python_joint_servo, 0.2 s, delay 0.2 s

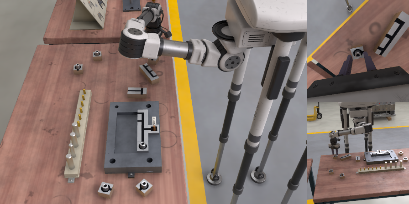R joints -11 105 95 123 -100 -78 -83, 496 -313 908, 0 0 -100, 47 88 0, 35. Torso joints 633. Base. Camera 582 1038 1895, -4 -71 -70, -100 7 -1
arm.servo_j([-0.185, 1.828, 1.661, 2.149, -1.744, -1.356, -1.445])
arm.gripper.move(0.035)
torso.move(0.633)
base.move(0.000, 0.000, 0.000)

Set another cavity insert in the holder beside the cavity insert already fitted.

arm.servo_j([-0.182, 1.809, 1.689, 2.150, -1.712, -1.343, -1.450])
arm.gripper.move(0.000)
